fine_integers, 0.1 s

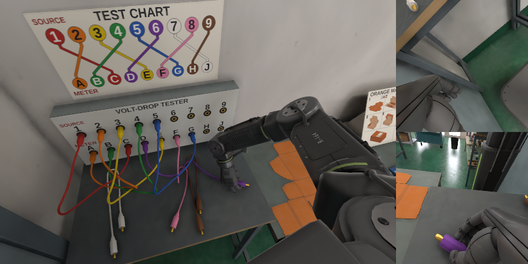R 382 -340 884, -3 -51 -86, -81 52 -28, 14, tips 13 27 104, 19 53 105, 5 54 105, -8 33 51, -18 33 47. L 124 222 793, -34 7 -94, -94 4 34, 81, tips 13 10 103, 18 -89 104, 3 -90 105, -11 -90 102, -24 -88 86. Base. Head -26 47. Camera 124 -36 1574, 61 -30 -73, -43 -90 0
38248,-34035,88360,12581,-24903,6666,1403,1280,2676,10405,1926,5318,10492,537,5360,10457,-835,3321,5118,-1760,3314,4661,12393,22212,79261,20010,-21061,-4229,8060,1277,1036,10331,1774,-8922,10419,340,-8964,10527,-1054,-9011,10210,-2370,-8800,8566,0,0,0,-4488,8200

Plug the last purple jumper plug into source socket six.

38257,-34055,90780,12576,-24904,6663,0,1192,3384,10189,1912,5042,10369,527,4865,10240,-835,3321,4918,-1760,3314,4461,12349,22226,79259,20013,-21065,-4230,8060,1283,1036,10331,1776,-8922,10419,341,-8963,10528,-1056,-9013,10209,-2371,-8802,8565,-3,9,3,-4484,8196
